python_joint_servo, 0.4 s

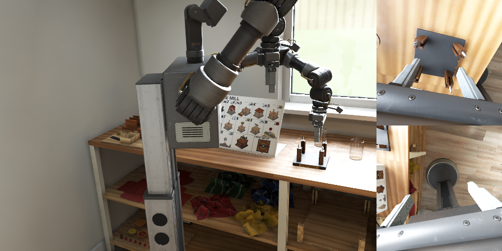R joints 142 7 -89 119 -65 47 -147, 316 -18 468, 0 0 -100, 0 -100 0, 110. L joints 101 32 -125 85 -62 12 -58, 579 319 137, 0 0 -100, -37 -93 0, 74. Torso joints 829. Base. Camera 178 -1264 755, -13 94 -33, 99 11 -6
right.servo_j([2.473, 0.125, -1.561, 2.072, -1.142, 0.822, -2.571])
right.gripper.move(0.110)
left.servo_j([1.767, 0.561, -2.183, 1.486, -1.082, 0.204, -1.020])
left.gripper.move(0.074)
torso.move(0.829)
base.move(0.000, 0.000, 0.000)

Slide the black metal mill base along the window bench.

left.servo_j([1.716, 0.565, -2.190, 1.466, -1.047, 0.174, -1.035])
